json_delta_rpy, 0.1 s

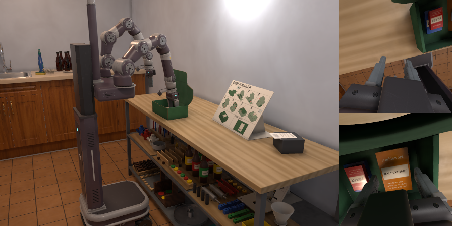R 457 -64 54, 14 0 -99, 1 -100 0, 84. L 401 204 187, 10 -2 -100, -46 -89 -3, 45. Base. Camera -469 -1830 602, 43 86 -28, 89 -45 -1

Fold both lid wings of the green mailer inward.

{"right": {"position": {"x": -3.7, "y": -1.9, "z": 21.3}, "rotation": {"roll": -0.3, "pitch": -0.1, "yaw": 1.3}}, "left": {"position": {"x": 4.9, "y": -2.3, "z": 4.5}, "rotation": {"roll": 0.0, "pitch": -0.8, "yaw": -4.3}}}
